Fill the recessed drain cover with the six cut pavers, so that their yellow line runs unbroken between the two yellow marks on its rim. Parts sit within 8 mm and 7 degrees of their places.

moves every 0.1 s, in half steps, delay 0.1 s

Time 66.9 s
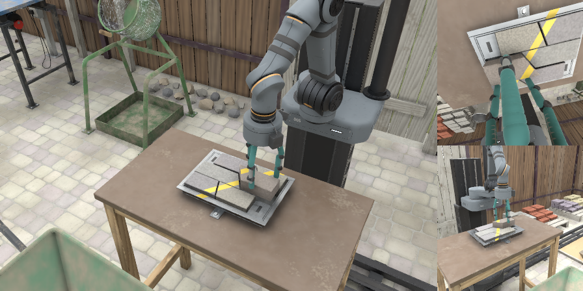C538 R525693459501600501400501502080e558580488

R500524500
R500516500
R500508500
R502502501
hold
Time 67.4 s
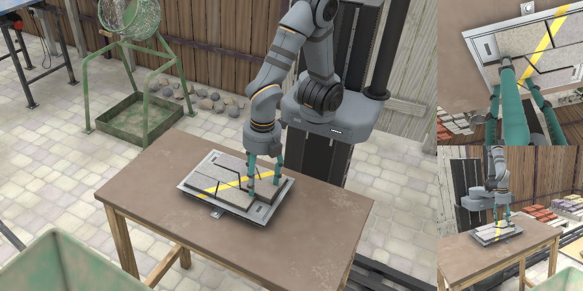C538 R525699459501600500400501502080e554581485

hold
hold
R500500500500500500516
hold
R500498500
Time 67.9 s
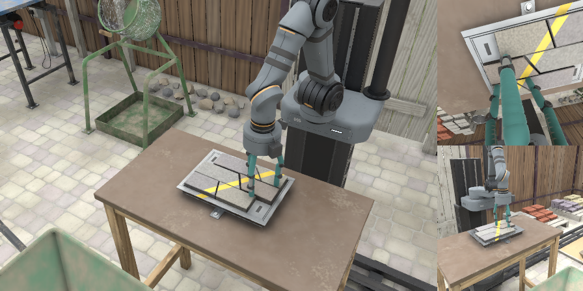C538 R525700459501600500400501502084e554581485

hold
hold
hold
R500494500
R500480500
R501456503
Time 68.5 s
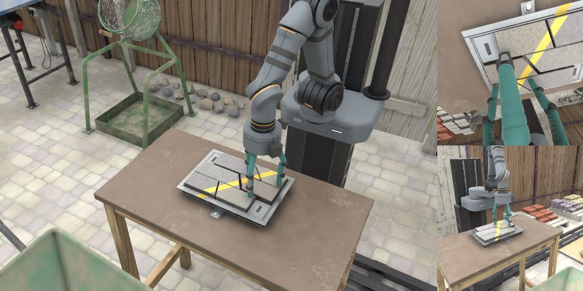C538 R525699459501600500400501502096e554581485

R502428505
R508410511e555488546
R514402521
R520414528
R520436531
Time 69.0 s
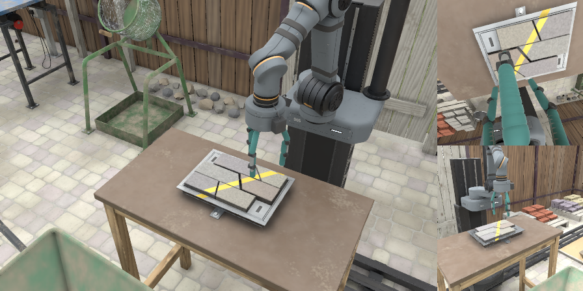C538 R527679462501600499400501502096e567578496

R518462527
R513484518
R506496510
hold
hold
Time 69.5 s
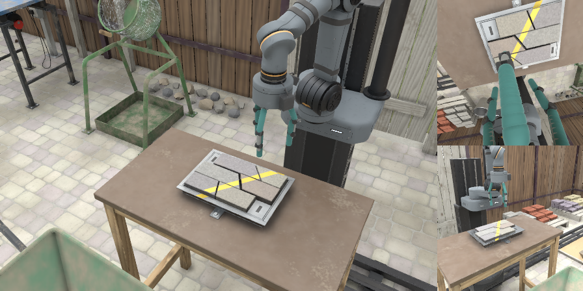C538 R531669468501600500400501502096e574578504

hold
hold
hold
hold
hold
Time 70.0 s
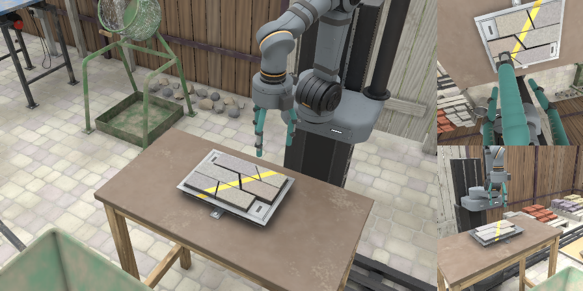C538 R531669468501600500400501502096e574578503

hold
hold
hold
hold
hold
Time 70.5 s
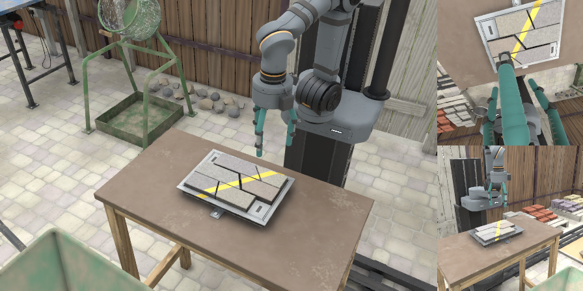C538 R531669468501600500400501502096e574578503

done
